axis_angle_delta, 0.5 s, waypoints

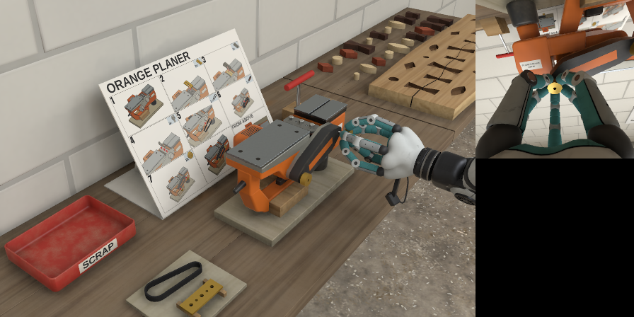R 640 -477 154, 100 -1 0, 0 44 90, 21, tips 0 -18 147, 17 -6 146, 11 15 146, -10 15 147, -17 -5 146. Base. Camera 238 385 698, 53 -65 -54, -78 -63 0

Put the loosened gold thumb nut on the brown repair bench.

position: -2.4 0.0 0.0; gripper: 0.6; thumb: 0.0 0.9 -0.4; index: -1.4 0.3 -0.8; middle: -0.8 -1.0 -0.7; ring: 0.9 -1.1 -0.7; little: 1.1 0.4 -0.6
base: 0.0 0.0 0.0
